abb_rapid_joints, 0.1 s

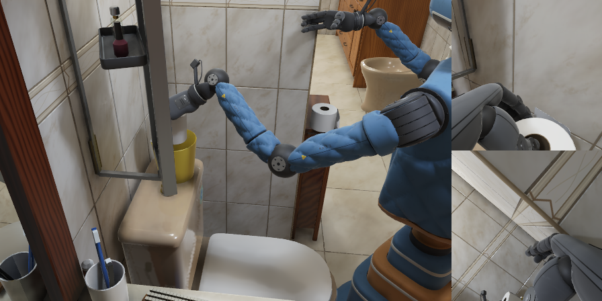R joints 64 29 -34 104 -105 46 -97, 577 -23 1229, -9 99 -6, 99 9 -4, 96, tips 17 -13 122, 29 106 124, 6 107 125, -18 107 121. L joints 53 27 -1 79 -12 -86 91, 679 547 1019, 64 4 -77, 6 -100 0, 20, tips 17 -28 123, 25 -64 124, 6 -65 124, -14 -62 121. Torso joints 333. Camera -306 1072 1629, 65 -51 -56, -62 -79 0
T_ROB_R: MoveAbsJ [64.5,28.6,-33.6,103.7,-105.2,46.1,-97.5], vmax, fine, tool0;
T_ROB_R: g_MoveTo 96.0;
T_ROB_R: Set_thumb [16.8,-12.7,121.9];
T_ROB_R: Set_index [29.1,105.9,123.5];
T_ROB_R: Set_middle [5.6,107.0,124.6];
T_ROB_R: Set_ring [-18.0,106.8,121.1];
T_ROB_L: MoveAbsJ [53.4,27.0,-0.6,78.7,-12.5,-86.1,90.7], vmax, fine, tool0;
T_ROB_L: g_MoveTo 20.1;
T_ROB_L: Set_thumb [16.9,-28.1,122.8];
T_ROB_L: Set_index [25.1,-64.3,123.9];
T_ROB_L: Set_middle [5.6,-65.1,123.9];
T_ROB_L: Set_ring [-13.9,-61.8,120.6];
Set_torso [333.0];

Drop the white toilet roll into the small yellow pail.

T_ROB_L: MoveAbsJ [50.2,26.3,0.0,78.3,-13.1,-83.0,92.3], vmax, fine, tool0;
T_ROB_L: g_MoveTo 5.3;
T_ROB_L: Set_thumb [21.5,-59.5,110.7];
T_ROB_L: Set_index [24.0,-47.5,117.8];
T_ROB_L: Set_middle [5.6,-55.9,119.6];
T_ROB_L: Set_ring [-14.0,-58.0,119.8];
